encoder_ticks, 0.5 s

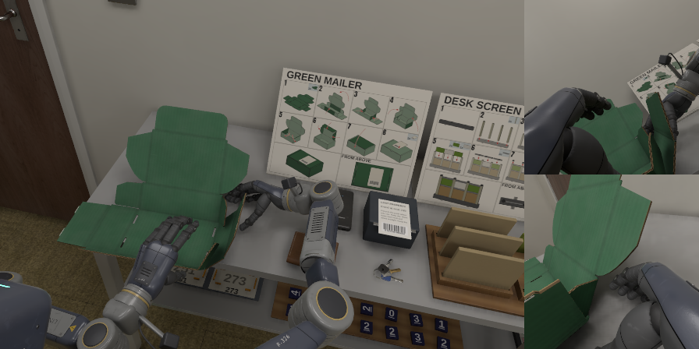R joints 31 79 -75 26 135 -80 -27, 645 -183 779, -35 71 -61, 87 49 7, 82, tips 15 -2 125, 21 95 126, 4 95 125, -12 96 122, -28 95 107. L joints 6 54 -91 115 -39 -87 80, 451 -106 856, 81 -28 -52, -51 12 -85, 96, tips 15 12 123, 21 -105 124, 4 -107 125, -13 -106 122, -28 -104 102. Torso joints 342. Base. Camera -58 -279 1568, 73 4 -68, 12 -99 6
2405,2945,1199,2347,3588,1142,1738,82,15,-2,125,21,95,126,4,95,125,-12,96,122,-28,95,107,2118,2666,1011,3354,1610,1063,2958,96,15,12,123,21,-105,124,4,-107,125,-13,-106,122,-28,-104,102,342,0,0,2048

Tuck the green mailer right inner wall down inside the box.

2360,2953,1181,2315,3598,1127,1768,83,15,-2,125,21,95,126,4,96,125,-12,96,122,-29,98,106,2089,2648,977,3308,1511,1021,2991,96,15,12,123,21,-105,124,4,-107,125,-12,-106,122,-28,-104,103,340,0,0,2048
